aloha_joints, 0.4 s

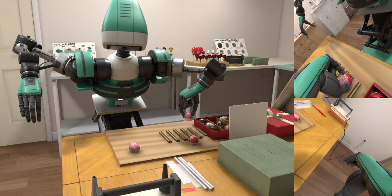R joints 68 128 -44 130 106 -47 15, 428 -415 135, 0 0 -100, 100 0 0, 96, tips 15 -12 123, 21 106 124, 4 106 125, -13 107 122, -28 104 102. L joints 101 56 -71 97 122 -90 -69, 499 175 88, 0 0 -100, 39 92 0, 14, tips 15 -26 125, 15 -66 126, 6 -44 65, -10 -42 57, -22 -41 52. Torso joints 100. Base. Camera 1442 -349 435, -91 33 -25, 34 94 -1
[1.762, 0.985, -1.247, 1.702, 2.128, -1.568, -1.207, 0.14, 0.015, -0.026, 0.125, 0.015, -0.066, 0.126, 0.006, -0.044, 0.065, -0.010, -0.042, 0.057, -0.022, -0.041, 0.052, 1.188, 2.228, -0.768, 2.270, 1.856, -0.815, 0.259, 1.00, 0.015, -0.012, 0.123, 0.021, 0.106, 0.124, 0.004, 0.106, 0.125, -0.013, 0.107, 0.122, -0.028, 0.104, 0.102, 0.100, 0.000, 0.000, 0.000]

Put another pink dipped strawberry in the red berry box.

[1.767, 1.104, -1.256, 1.698, 2.018, -1.335, -0.864, 0.00, 0.015, -0.036, 0.123, 0.016, -0.057, 0.124, 0.006, -0.044, 0.065, -0.011, -0.042, 0.057, -0.021, -0.041, 0.052, 1.188, 2.228, -0.768, 2.270, 1.855, -0.815, 0.259, 1.00, 0.015, -0.012, 0.123, 0.021, 0.106, 0.124, 0.004, 0.106, 0.125, -0.013, 0.107, 0.122, -0.028, 0.104, 0.102, 0.100, 0.000, 0.000, 0.000]
